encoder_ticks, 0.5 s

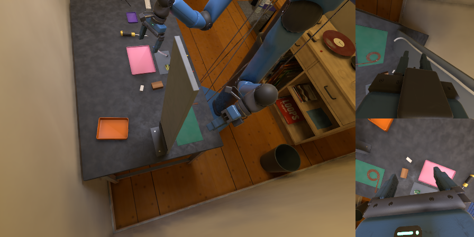R joints -23 25 105 2 -108 165, 571 -1 304, 33 17 -93, 61 -79 7, 94. L joints 60 0 142 30 -107 68, 354 484 348, 65 18 -74, 69 28 67, 33. Torso joints 745. Camera 625 706 978, -19 -38 -90, -98 14 15
1788,2329,3246,2069,819,3931,94,2736,2046,3665,2386,834,2820,33,745

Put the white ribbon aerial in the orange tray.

1787,2329,3246,2068,819,3931,94,2749,2107,3688,2470,834,2649,33,745
